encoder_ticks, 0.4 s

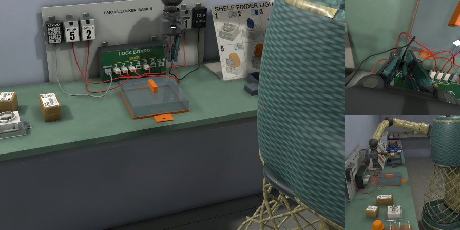R joints 108 32 61 96 104 70 -97, 780 -108 118, 0 1 -100, 42 91 0, 11. Torso joints 633. Camera -577 1006 780, 68 -57 -46, -63 -77 1
3277,2418,2743,3146,3234,2842,939,11,633

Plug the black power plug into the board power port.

3228,2391,2737,3079,3213,2819,839,0,633
